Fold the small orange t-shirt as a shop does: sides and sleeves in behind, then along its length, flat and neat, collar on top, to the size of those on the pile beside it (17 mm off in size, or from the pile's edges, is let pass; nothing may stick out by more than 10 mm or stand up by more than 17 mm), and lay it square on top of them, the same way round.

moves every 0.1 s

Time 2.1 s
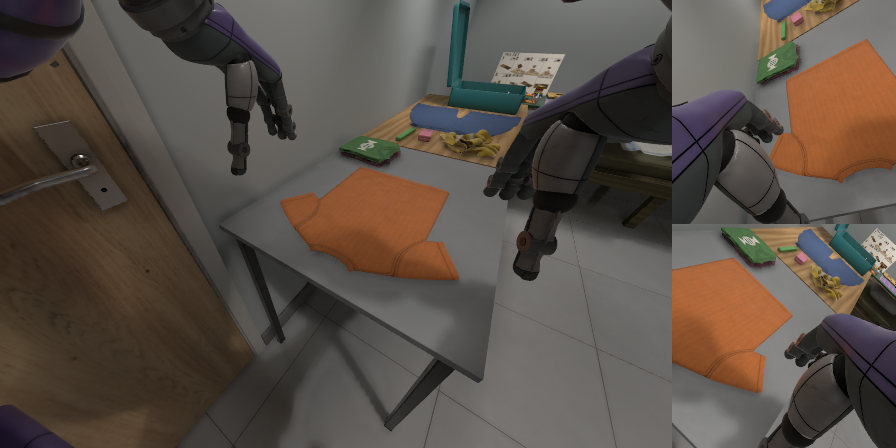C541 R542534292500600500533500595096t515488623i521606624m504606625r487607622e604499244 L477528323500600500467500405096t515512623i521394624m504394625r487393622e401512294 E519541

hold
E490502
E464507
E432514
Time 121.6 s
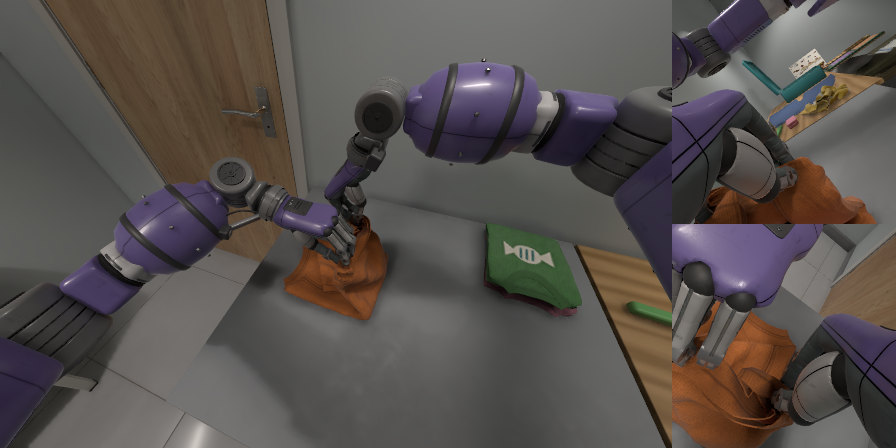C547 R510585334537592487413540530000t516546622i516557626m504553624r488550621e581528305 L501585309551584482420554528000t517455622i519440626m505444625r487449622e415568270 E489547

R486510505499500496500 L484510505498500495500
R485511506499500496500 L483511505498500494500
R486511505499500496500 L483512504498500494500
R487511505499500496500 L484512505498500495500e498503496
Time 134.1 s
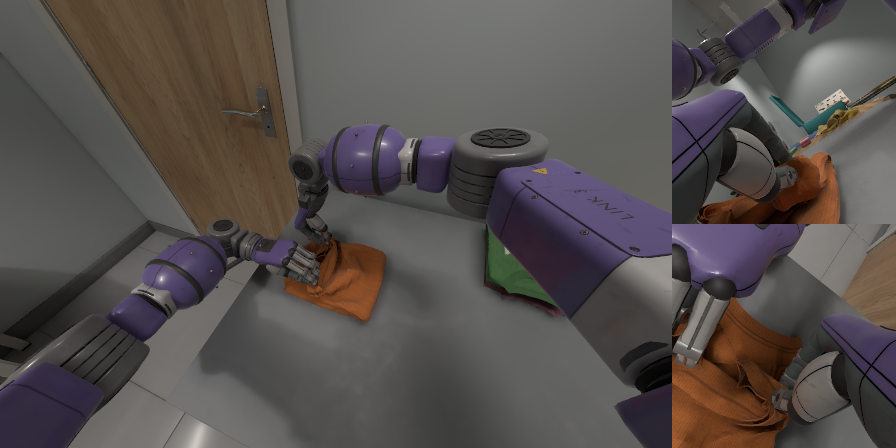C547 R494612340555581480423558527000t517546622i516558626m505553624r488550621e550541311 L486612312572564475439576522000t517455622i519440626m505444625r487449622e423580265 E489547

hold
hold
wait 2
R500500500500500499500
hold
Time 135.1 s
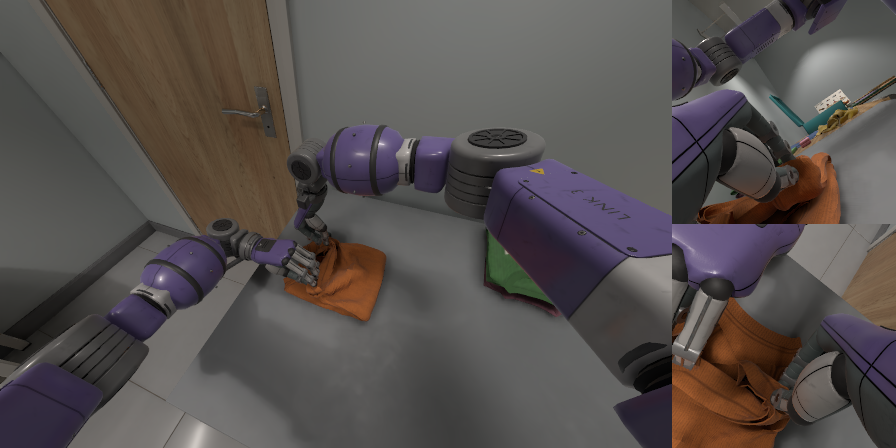C547 R494612340556581481424559527000t518546622i518558626m504553624r488552621e549541311 L486611312572565475439576522000t518456622i521440626m504444625r487447622e423580265 E489547

R498499500t498489503i504500500m500505502r500506500 L502498499t497510502i500500499m500497500r500492500
Rt496485502i502503499m500509501r500509500 Lt497513502i500498499m500494500r500492500
R499499500t498491502i501503500m500504501r500504500 L501498499i500497500
R499499501t499494500i500505500m500505500r500506500 L502498500t500506500i500496500m500495500r500495500
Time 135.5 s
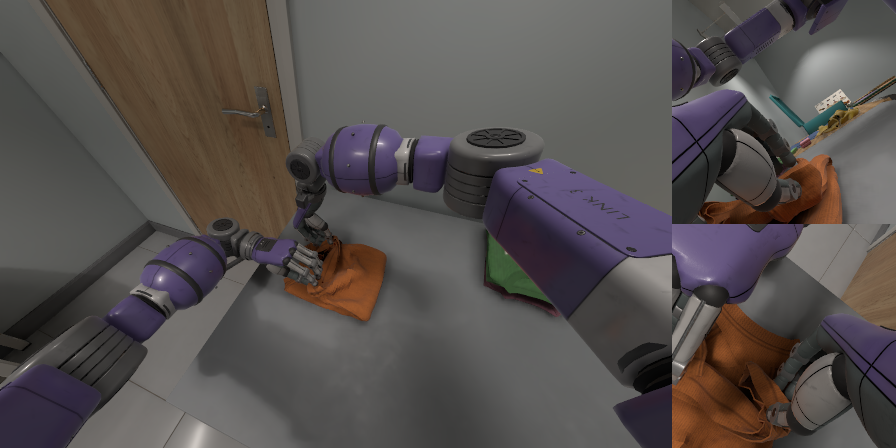C547 R493612340556581481424559527014t515532625i521560625m504561625r488560621e548541311 L486610312572565475439576522015t514469625i521439625m504438625r487438622e422580265 E489547

R499499501t500499500i500502500m500501500r500502500 L502498500i500496500e497498501
R499499500t500496500i500505500m500505500r500506500 L502498499t500504500i500495500m500496500r500495500e497498501
R499499500t500499500i500502500m500501500r500502500 L501498499t500503500r500497500
R499498500t500495500i500505500m500505500r500505500 L501498500t500505500i500495500m500495500r500495500
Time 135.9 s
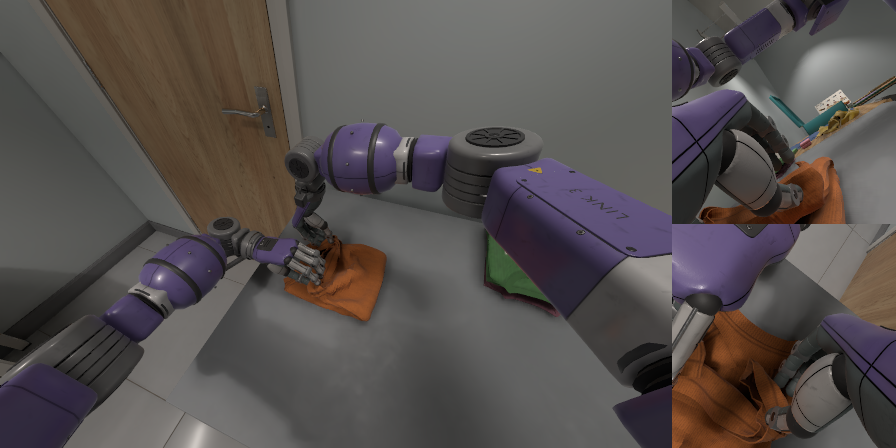C547 R493612341556581481424559527020t515529625i521565625m504564625r488565621e548541311 L487610312572565475439576522023t515472624i521434625m504434625r487433622e422579265 E489547

R499499501t500499500i500501500m500501500r500501500 L501498500t500503500i500497500m500497500r500497500
R499499501t500495500i500505500m500505500r500505500 L502497499t500505500i500495500m500495500r500495500
R499499500t500499500i500501500m500501500r500501500 L502498499t500502500i500497500m500497500r500497500
R499499500t500495500i500505500m500505500r500505500 L501498499t500505500i500495500m500495500r500495500
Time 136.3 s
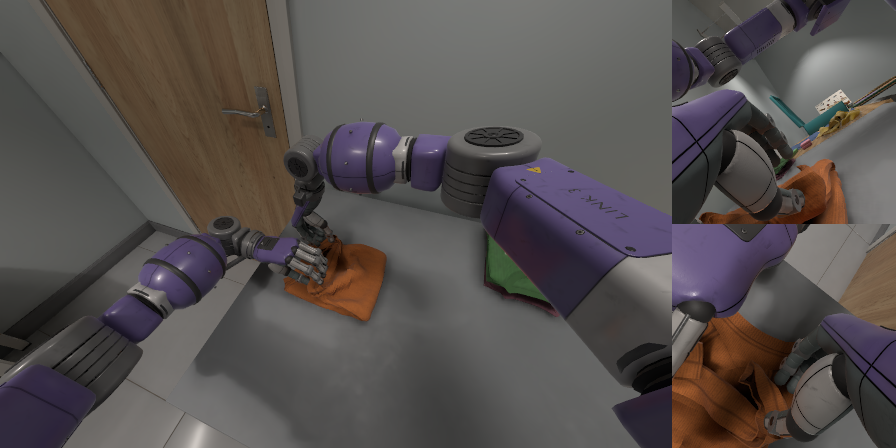C547 R492611341556581481424559527027t514526625i521568625m504568625r488569621e547540311 L488609311572565475439576522033t515477624i521429625m504429625r487428622e421580265 E489547

Rt501496500i500504500m500504500r500504500 L502498500t500507500i500494500m500494500r500494500
R499499500m500504500 L501499500
Rt500498500
R500500500t500499500
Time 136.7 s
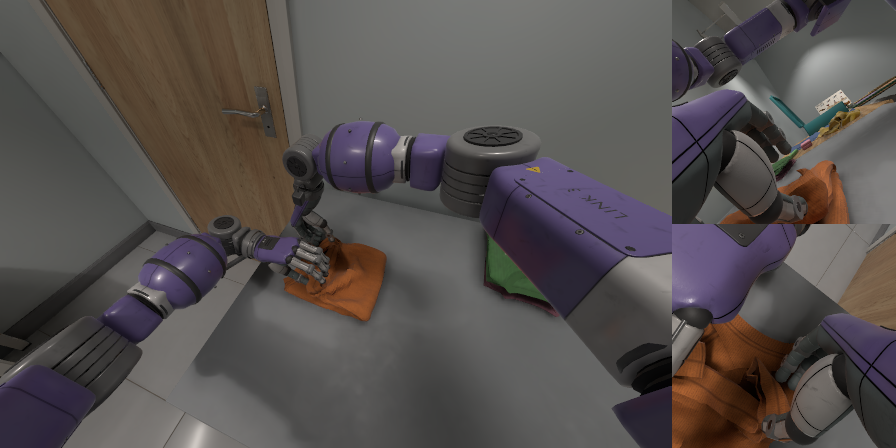C547 R492611341556581481424559527035t515522625i521572625m504572625r488573621e547540311 L488608311572565475439576522045t514483624i521423625m504423625r487423622e421580265 E489547

hold
hold
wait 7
R500497500 L501497500500500502500
R500494500500500501500e502493501 L501495499501500504500t501501500i500499500m500499500r500499500
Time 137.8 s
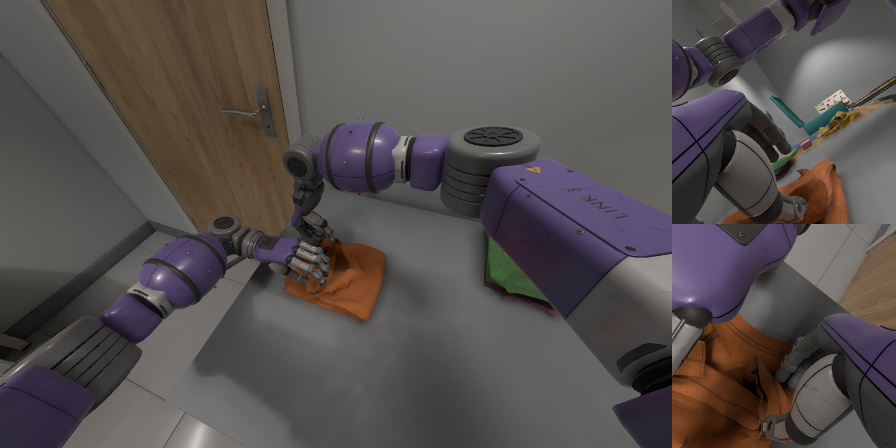C547 R492611341556581481424559527036t515522625i521572625m504572625r488573621e547540311 L488608311571565475438576522045t514483624i521423625m504423625r487423622e421579265 E489547

R501489500 L501491499503500507500
R502485500501500501500 L501488499504500511500t500502500i500498500m500498500r500498500
R502482499501500502500 L501486499505500514500t500502500i500498500m500498500r500498500
R502481499 L502485499506500516500t500503500i500497500m500497500r500497500
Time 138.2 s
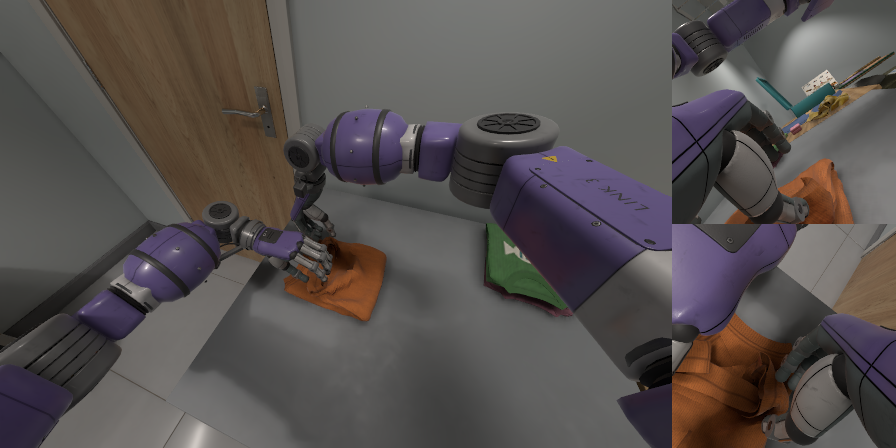C547 R493606341554582481423557527036t515522625i521572625m504572625r488573621e550536312 L488604311563575478429566525048t515485624i521422625m504422625r487421622e415576264 E489547

R502482498500500501500 L503486499506500516500
R502484498500500502500 L503487499506500517500t500502500i500498500m500498500r500498500
R503487498 L503489498506500516500e490480508
R504492498500500501500 L502493498505500515500t500502500i500498500m500499500r500498500
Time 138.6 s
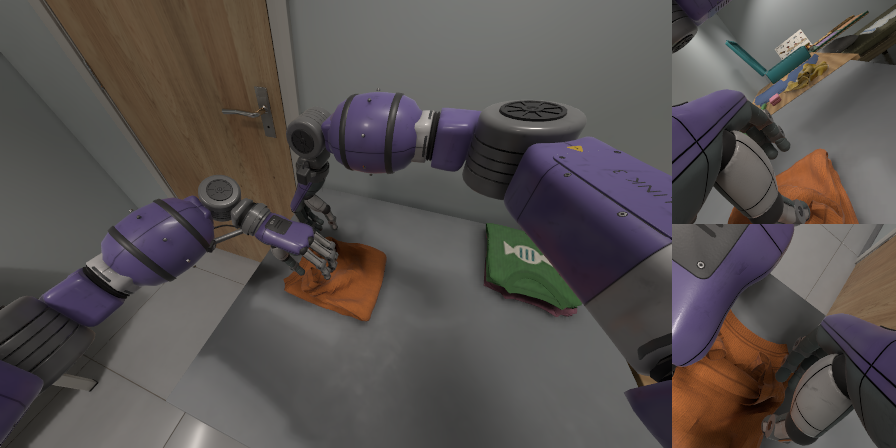C547 R494598340552583482421555528036t515522625i521572625m504572625r488573621e554533312 L489599311542590485416544530053t515487624i521419625m504419625r487418622e411568267 E489547

R505496498501500501500 L502497499505500514500i500499500m500499500
R507499496501500502500 L503499499505500514500i500499500m500499500
R511500494 L504500498505500515500m500499500
R515501493500500501500 L504501498505500515500t500501500i500499500m500499500r500499500
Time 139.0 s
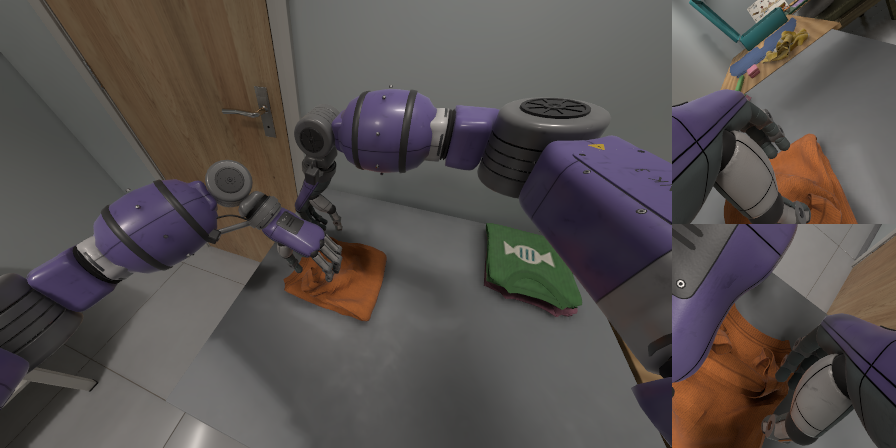C547 R496597339550585483420553528036t515522625i521572625m504572625r488573621e559533311 L489598310521597493408522533056t515489624i521418625m504418625r487417622e410562271 E489547

R517502493500500501500 L505502498506500515500m500499500
R518502492500500502500 L505502498506500516500t500501500i500499500m500499500
R518502491e522497495 L505503498505500516500t500501500i500499500m500499500
R518502491500500501500 L504504498505500514500r500499500
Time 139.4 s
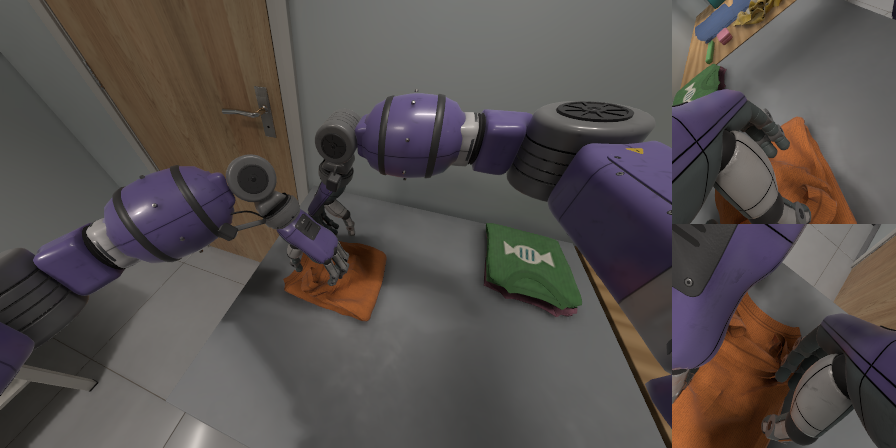C547 R504598335548586483419551528036t515522625i521572625m504572625r488573621e568532310 L490600310495600502406495533058t515490624i521417625m504417625r487416622e413557276 E489547

R517502491 L504504498505500513500
R515503492500500501500 L504504498504500512500
R511503495 L503505499503500509500
R507504496 L502506499503500507500e507493506
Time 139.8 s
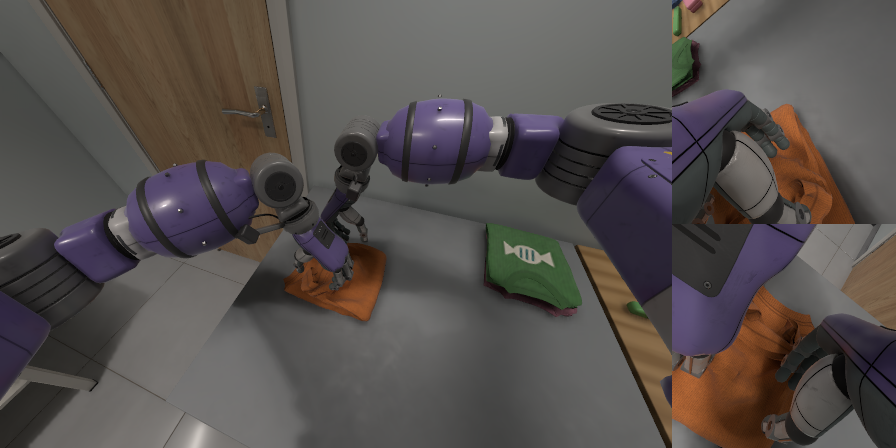C547 R511599332547587483418550528036t515522625i521572625m504572625r488573621e576533307 L491601309478597508408476532059t515490624i521416625m504416625r487415622e418554280 E489547

R503507497 L500507499502500506500
R501511498 L500508500502500505500
R501516499 L500511500501500504500
R501517499 L499511500501500503500
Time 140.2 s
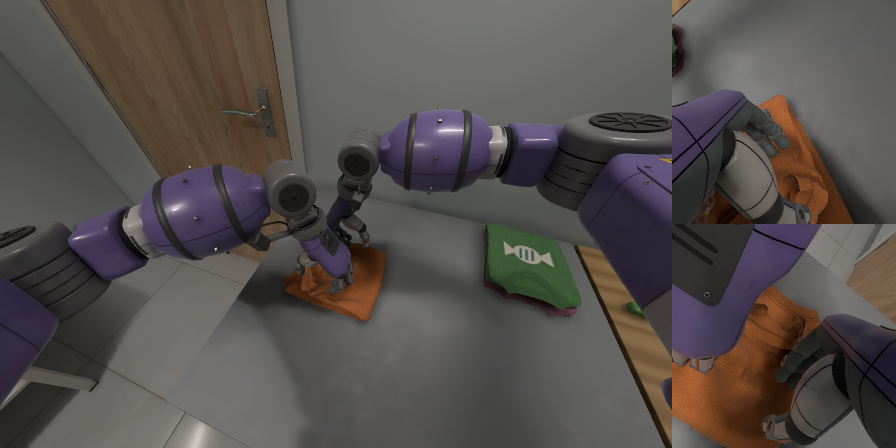C547 R512604331547587483418550528036t515522625i521572625m504572625r488573621e576535307 L491605309470595511411468531059t515490624i521416625m504416625r487415622e420553281 E489547

R500516499 L499510500
R499512500 L499508501500500501500
R499507501 L497506501500500501500
R498505501 L496504501
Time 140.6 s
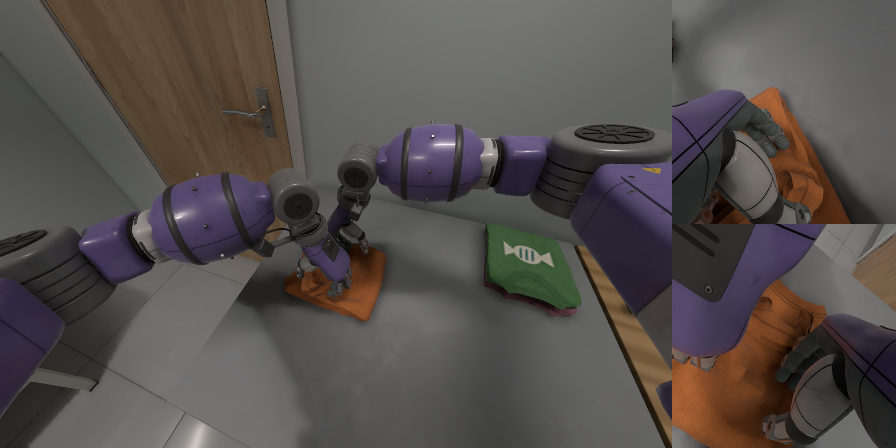C547 R511609331547586483418550528036t515522625i521572625m504572625r488573621e576538307 L490609310468594511411466531059t515490624i521416625m504416625r487415622e420554281 E489547

R494503502 L494503502
R491502503 L491502503
R489502503 L489502504
R489502504 L489502504
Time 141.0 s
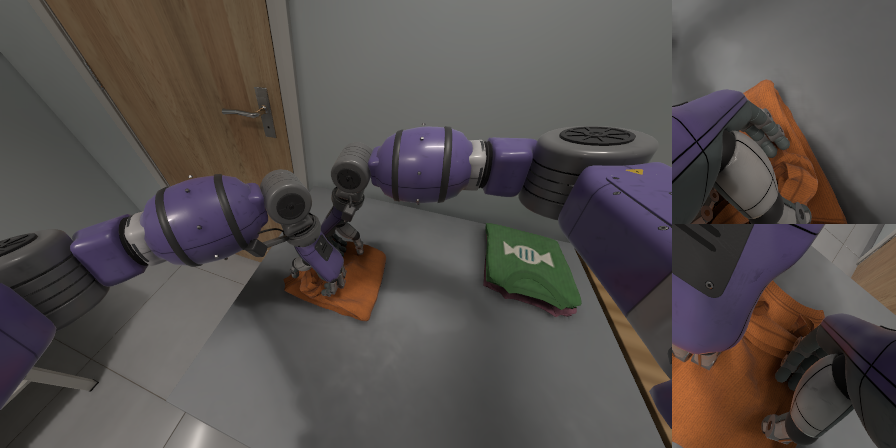C547 R508610332547586483418550528036t515522625i521572625m504572625r488573621e572539308 L486610311468594511411466531059t515490624i521416625m504416625r487415622e418555280 E489547

R487501505 L488502504
R486501505 L486501505
R485501504 L486501505
R486501505e486498504 L486501505
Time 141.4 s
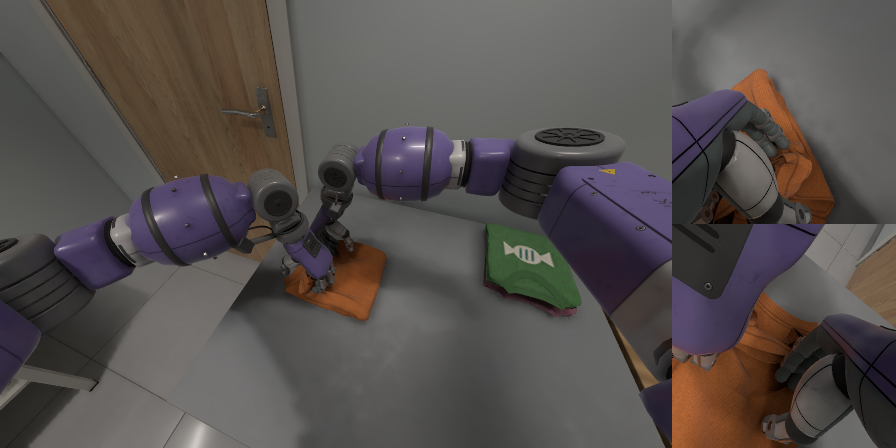C547 R502611334547586483418550528036t515522625i521572625m504572625r488573621e566540309 L481611313468594511411466531059t515490624i521416625m504416625r487415622e415554278 E489547

R487501505 L486501505
R487501505 L487501504
R487501504 L488501504
R487502504 L488502504
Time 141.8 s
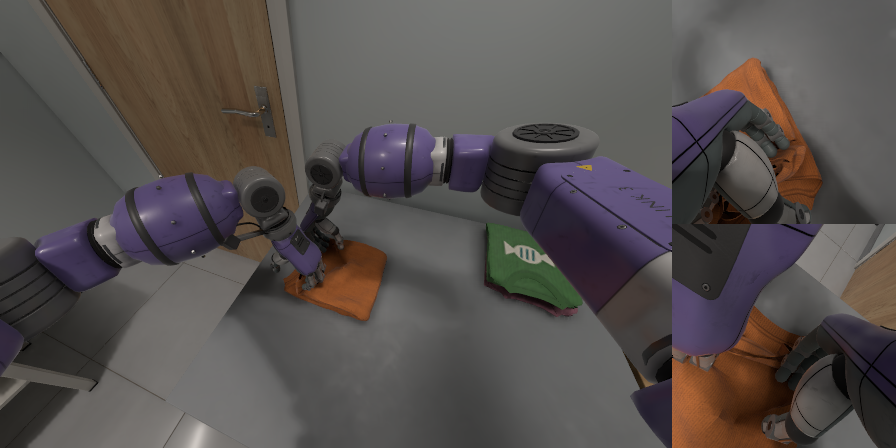C547 R497611335547586483418550528036t515522625i521572625m504572625r488573621e560539311 L475611315468594511411466531059t515490624i521416625m504416625r487415622e412554276 E489547

R487502505 L487501505
R486501505 L486501505
R485501505 L486501505
R485501505 L487501505
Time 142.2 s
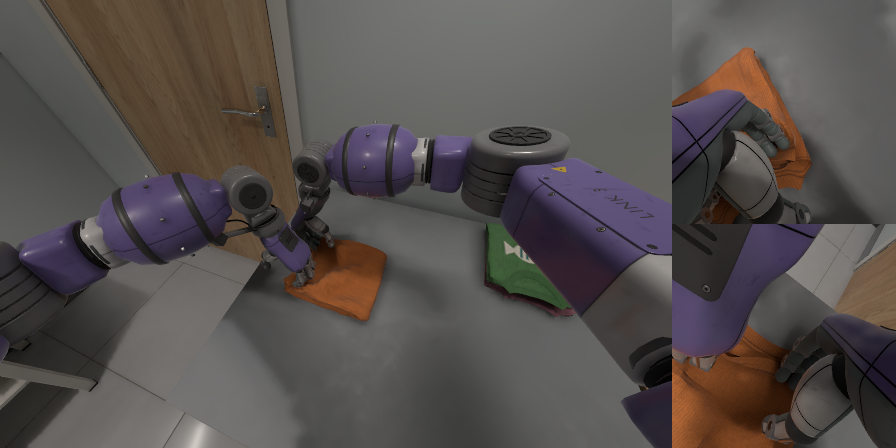C547 R491611338547586483418550528036t515522625i521572625m504572625r488573621e554540311 L470611317468594511411466531059t515490624i521416625m504416625r487415622e410554274 E489547

R486502505 L487501505e494495497
R487502505 L487501504
R487501504 L487501504
R488501504 L488501504
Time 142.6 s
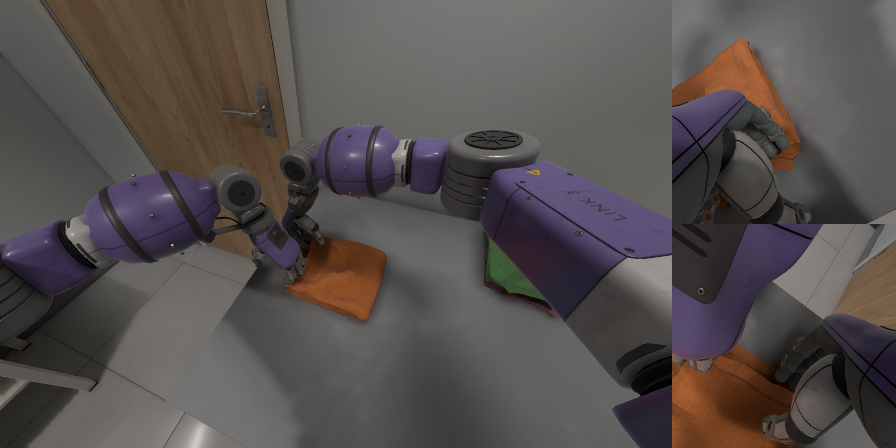C547 R485612340547586483418550528036t515522625i521572625m504572625r488573621e547541311 L464612319468594511411466531059t515490624i521416625m504416625r487415622e407552273 E489547

R489501504 L489501504
R491501503 L491500504
R493500503 L492500503
R495499502501500501500t500499500 L494499502
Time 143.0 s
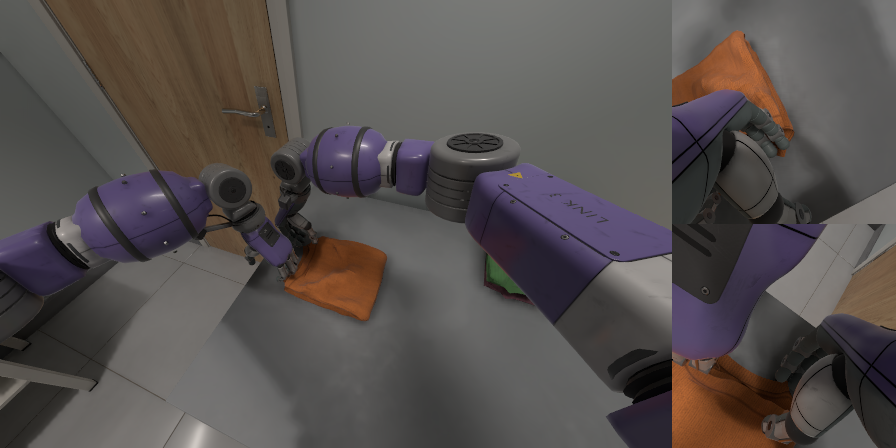C547 R481612341547586483418550528036t515522625i521572625m504572625r488573621e542542311 L460612320468594511411466531059t515490624i521416625m504416625r487415622e406552272 E489547

R498494503501501502500 L495495500500500499500
R500487504502500504500t500498500i500501500m500501500r500502500 L495488499499500498500
R501480505502500506500 L494481498499500496500
R502477506502500507500i500502500m500502500e517488502 L495477497499500495500
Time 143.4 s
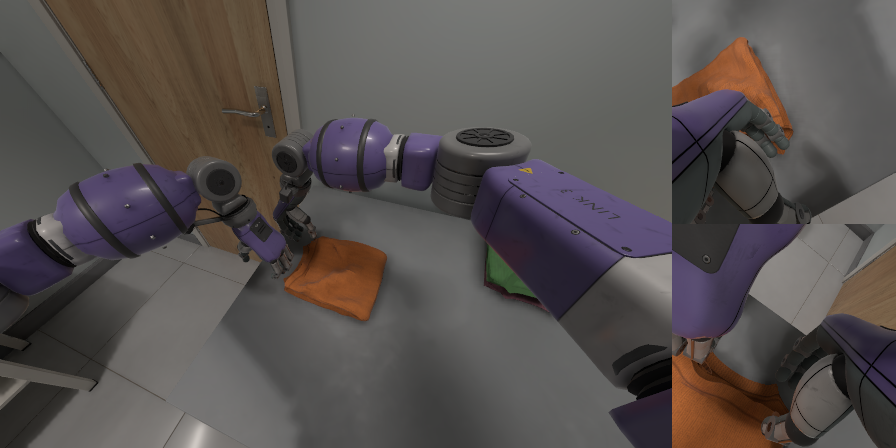C547 R480607343542589485416545530038t515520625i521573625m504573625r488574621e545540311 L457607320471595510410469531059t515490624i521416625m504416625r487415622e403550271 E489547

R502479506502500507500e515488502 L496479497498500496500
R502484504502500505500 L497485497498500497500
R501491502501500503500 L499492499
hold
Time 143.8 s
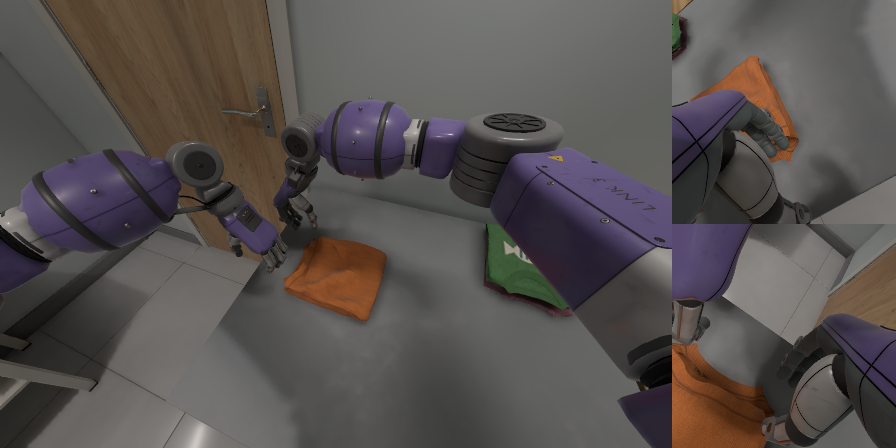C547 R481600345535593488413537531040t515520625i521574625m504575625r488575621e550537312 L456600319476597509409474532059t515490624i521416625m504416625r487415622e401548269 E489547

hold
hold
L499499498500498500500
R501500501500499501500 L499498496500495499500t500499500r500501500
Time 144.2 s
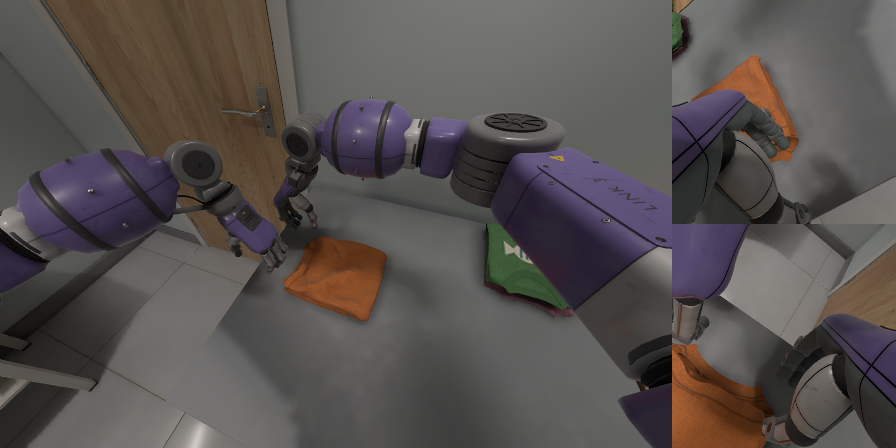C547 R481600345535593488412537531040t515520625i521574625m504575625r488575621e550537312 L456600318476597508408474530059t515490624i521416625m504416625r487415622e401548269 E489547

R502499501 L499497493500491498500i500501500m500501500
R503499501500499502500 L499495491499487497500t500498500i500502500m500502500r500502500
R502499502500498502500 L499495491499485497500t500495500i500503500m500501500
R502499502500498502500 L499496492499485497500t500499500i500502500m500502500r500502500
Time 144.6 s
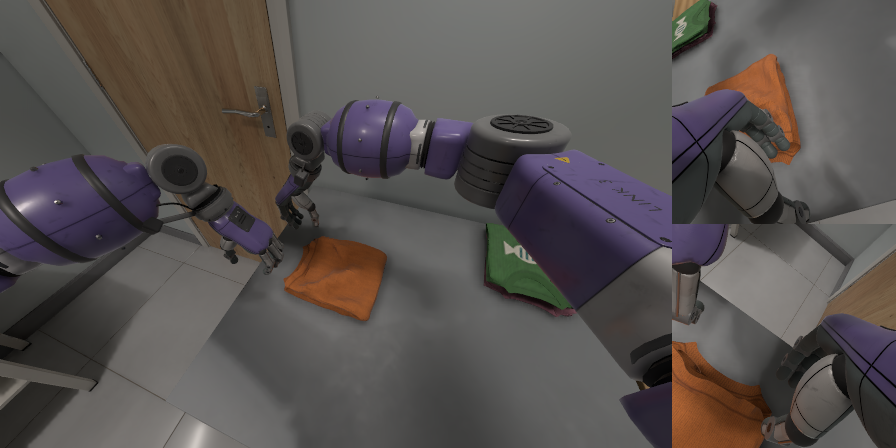C547 R481600345533594488411535529040t515520625i521574625m504575625r488575621e552537312 L456598315478597503404478515055t515488624i521418625m504417625r487417622e397548265 E489547

R502499501500499502500 L499497493500486498500t500496500i500502500
R502499501500499502500 L499498494501486498500t500501500i500501500m500500501e490496488
R502500501500498502500 L500499494501486498500i499500500m500501500
R502500501499499502500 L500498494501486499500t500501500i500499500
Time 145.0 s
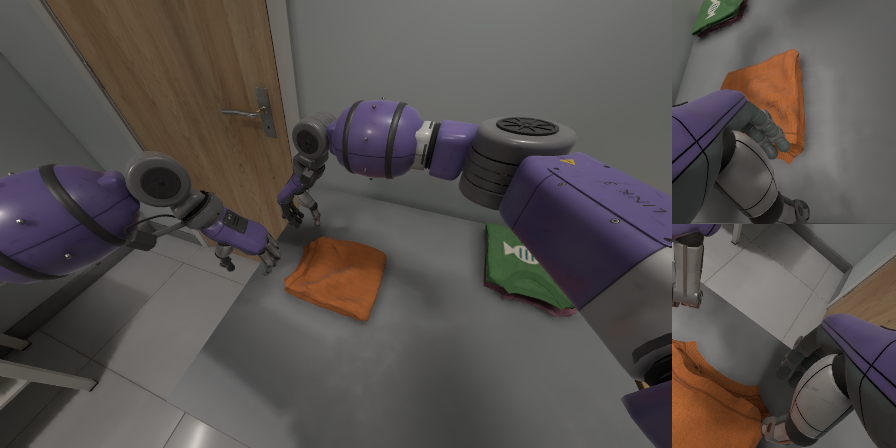C547 R482600346530595489409532526040t515520625i521574625m504575625r488575621e554538312 L456598312481598499402481491053t515487624i521419625m504419625r487418622e392548259 E489547

R502500501499499502500 L500499494501485499500
R502499501500499502500 L500498494501484498500
R502499501500499502500 L500498494501484498500
R502499501500498502500 L501498494501484498500t500499500i500501500r500501500
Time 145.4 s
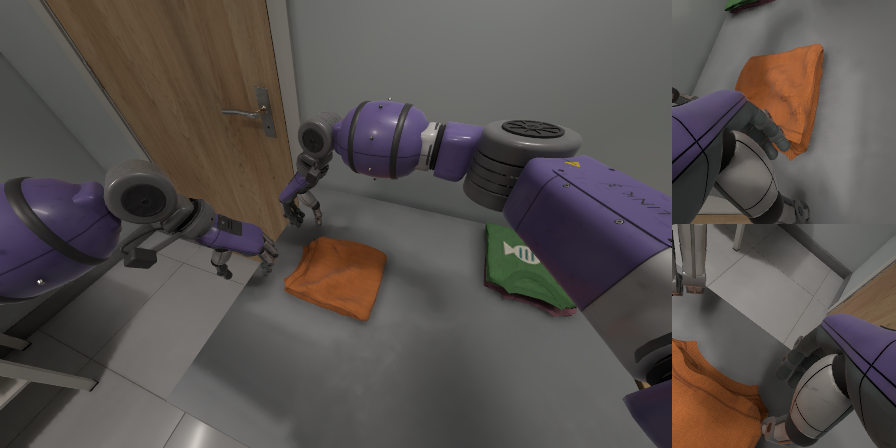C547 R483600347528596489408529525040t515520625i521574625m504575625r488575621e556538311 L456597309484599497407483468053t515487624i521419625m504419625r487418622e389548254 E489547

R502500501 L501499494500484498500t500499500
R502500501499499501500 L501499494500483499500t501500500
R502500501499499502500 L501499495501483499500t500501500
R502499501500499502500 L501499495501483498500t500499500
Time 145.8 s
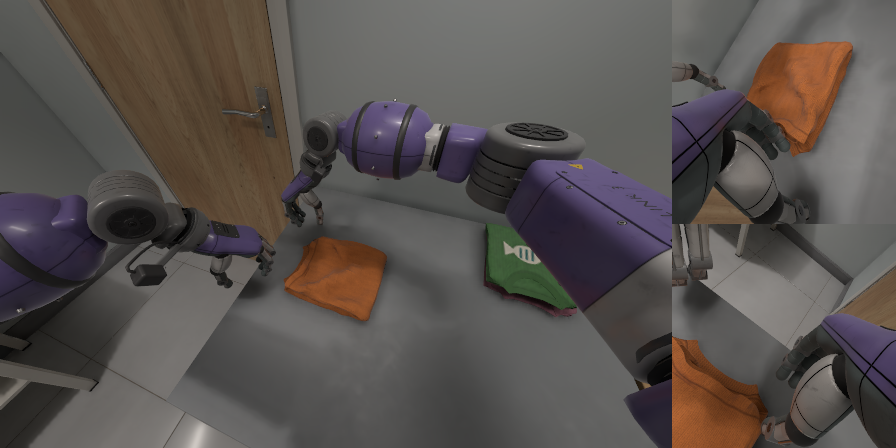C547 R484600347525596489407527523040t515520625i521574625m504575625r488575621e557539311 L457596307487599494417486445052t515487624i521420625m504419625r487419622e387548250 E489547

R502499501500499502500 L501499495501483498500t500499500m500501500
R501500501500498502500 L501499496501483499500
R501500500 L502499496501483499500
R502500500500499502500 L502499496501483498500r500501500e498499496
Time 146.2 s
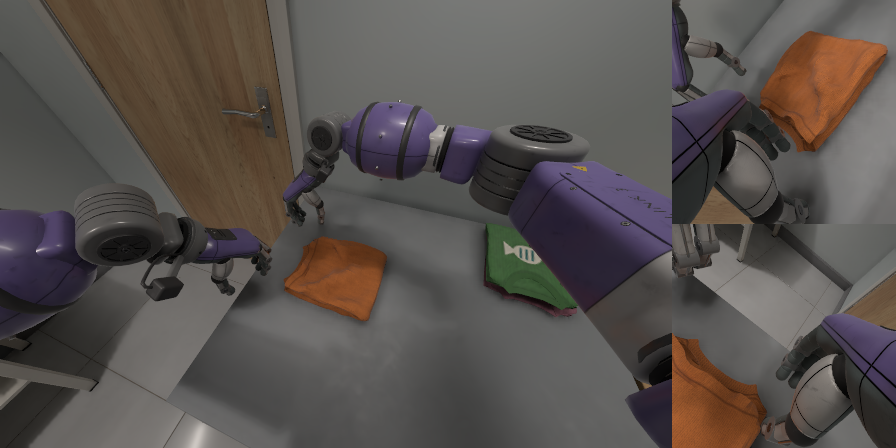C547 R484600347524597489406525521040t515520625i521574625m504575625r488575621e558540311 L457596305490599492432488428051t515486624i521420625m504420625r487419622e385548247 E489547

R502500500499499502500 L502499497501483498500i500501500e498499497
R502500500499499501500 L502499498501483498500
R501500501500499501500 L502500498501484499500
R501500500500499502500 L502501499501484499500r500501500
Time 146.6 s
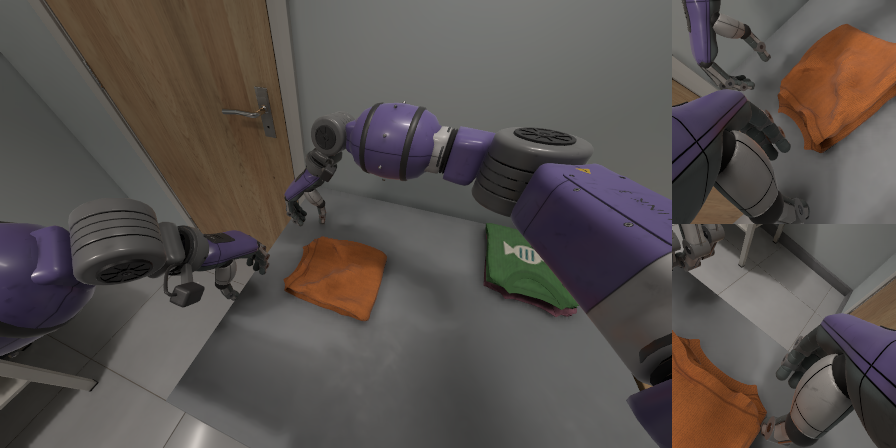C547 R485599347521597489405523519040t515520625i521574625m504575625r488575621e560540311 L458596304495600492451491413051t515486624i521420625m504420625r487420622e385549246 E489547

R502500500500499502500 L503500500500484499500i500501500m500501500
L503500500500484499500i500501500m500500501
R501500500500499501500 L504500500500483499500t500495500i500503500m500501500
R501500500499499502500 L504501501500483499500t500499500i500501500m500501500r500501500
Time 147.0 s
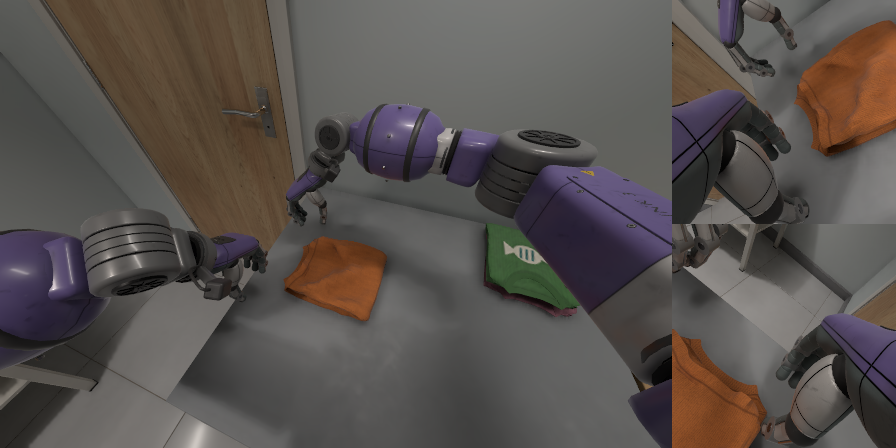C547 R485599347519598489404521518040t515520625i521574625m504575625r488575621e561541310 L460596304499600492477492403047t515484624i521422625m504421625r487421622e387552248 E489547

R502501500499499502500 L505501502500484499500t500496500i500502500m500502500
L505501502500483500500t500501500i500499500
R501501499500499501500 L506502502500483500500i500499500m500501500e511507515
R501501499500499501500 L506502502500483499500t500501500i500501500r500501500e512507515
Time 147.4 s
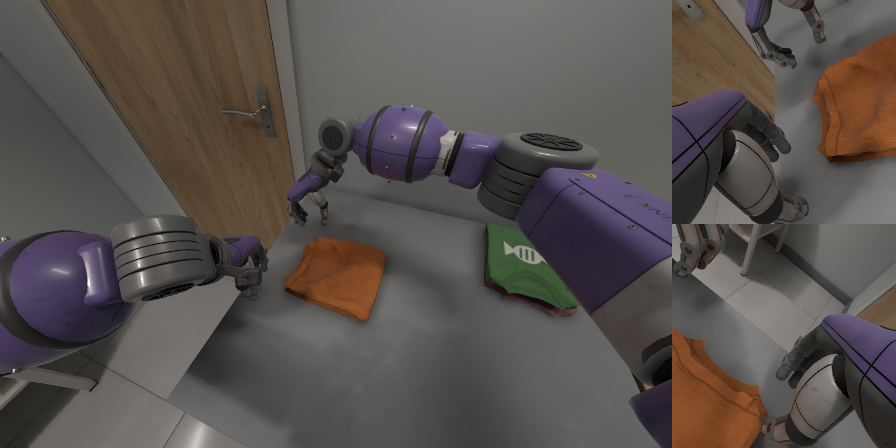C547 R486600347517598489403519517040t515520625i521574625m504575625r488575621e562542310 L462596304502600492499492400046t515484624i521422625m504422626r487421622e391555254 E489547

R502502499500499502500 L506502502500483499500i500501500e513508515
R501502499 L506502502500483500500i500501500
R501502499500499501500 L507502503500483500500t500499500m500501500
R501502499500499501500 L507503504500484500500r500501500
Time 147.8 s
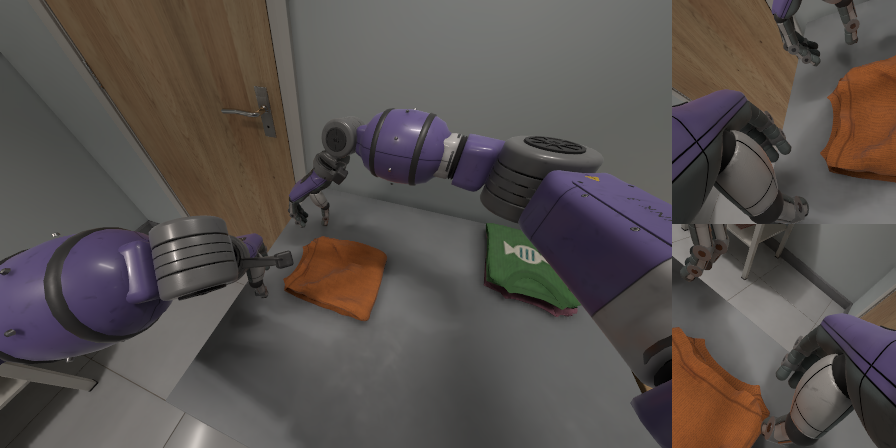C547 R486600347516598489403517515040t515520625i521574625m504575625r488575621e563542310 L465597305505600493524492403046t515484624i521423625m504422625r487422622e398559260 E489547

R501502499499499501500 L507503504500485499500t500495500i500503500m500502500
R501502499499499501500 L507503504500485499500t499500500i500501500m500501500r500501500
R501502499500499501500 L507503503500485500500t499500500e515502514
R502502499500499501500 L506504503500485500500t500501500r500501500e513495516
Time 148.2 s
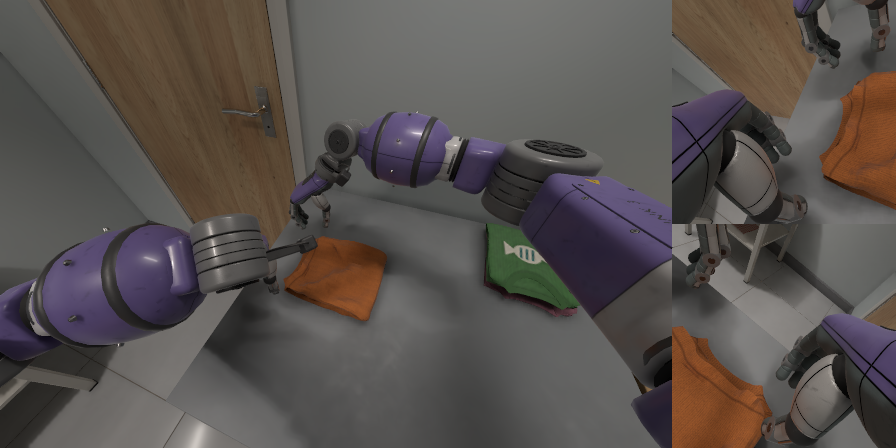C547 R487601346514598489402516514040t515520625i521574625m504575625r488575621e564543309 L468598307508600495548491413043t515482624i521424625m504424625r487423622e405562266 E489547

R501503499 L506504504501486500500e512493515
R501504499500500501500 L506504504500487499500t500499500i500501500m500501500e512493514
R501502500500500502500 L506503504500487499500e511492514
R501503499 L506504504500488499500t500499500r500501500e510493512
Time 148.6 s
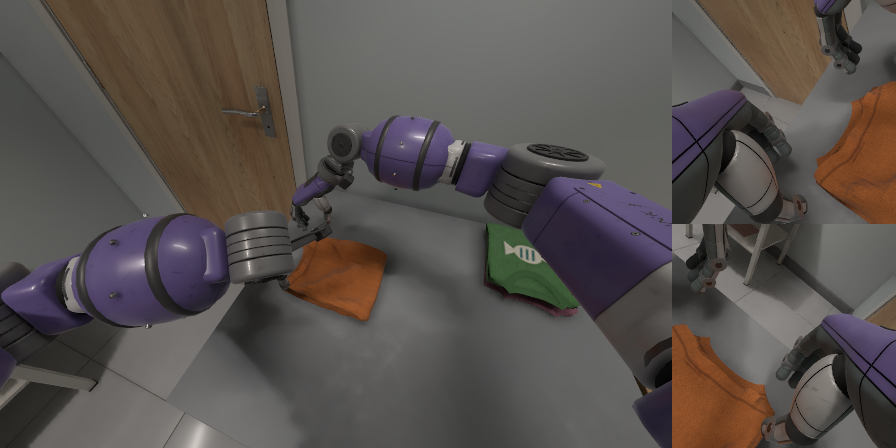C547 R487602346513599489402514513040t515520625i521574625m504575625r488575621e565544309 L471600309510599496563491423042t515482624i521425625m504425625r487424622e410559272 E489547

R500504499500499501500 L506506505500488499500e510493511
R500506499 L505508506501488498500t500499500i500501500e510493510
R501508498500499501500 L505511507501489498500e509495508
R501509498 L505512508500490498500e509495508
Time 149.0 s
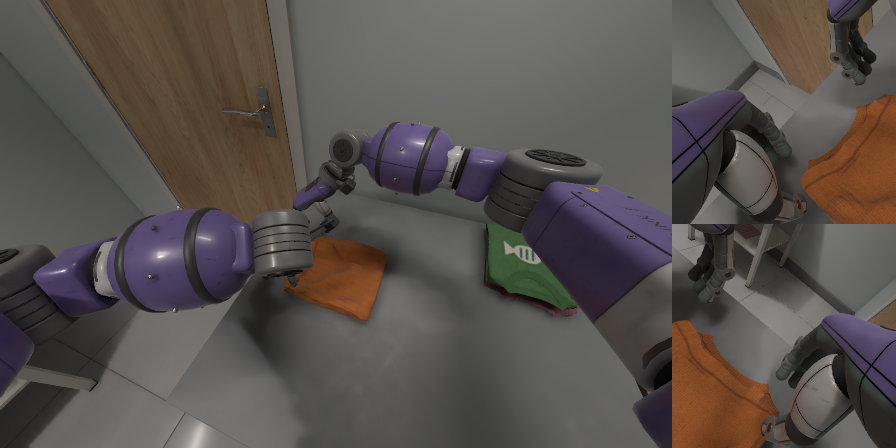C547 R487606345511599489401513512040t515520625i521574625m504575625r488575621e566546308 L473604312513599500576490436040t515481624i521426625m504425625r487424622e414557276 E489547

R501509498 L505513507500490498500e509495508
R500510498500499500500 L505512507501491498500m500501500r500501500e509495508
R500507499 L503509506501493499500e506495506
R500505499 L502507504500496499500e505496504
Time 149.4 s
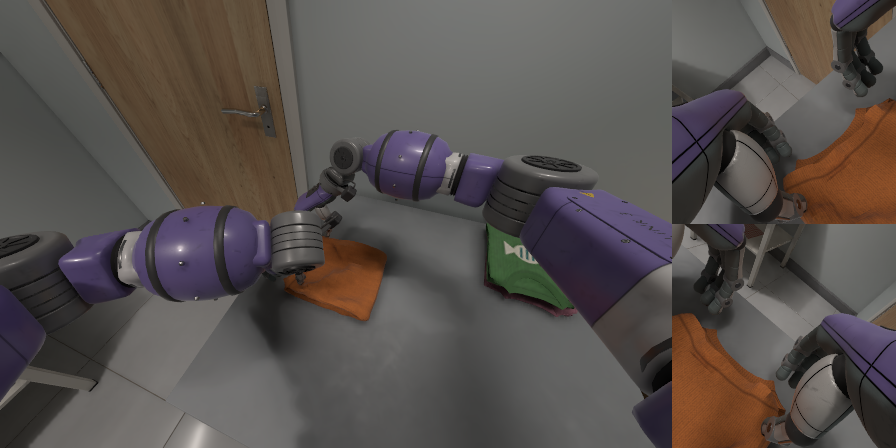C547 R487609345511599489401512511040t515520625i521574625m504575625r488575621e566548308 L475608314515599502583489445040t515481624i521426625m504426625r487425622e417554279 E489547

L501503502e502497502
hold
R500500500500500501500
hold
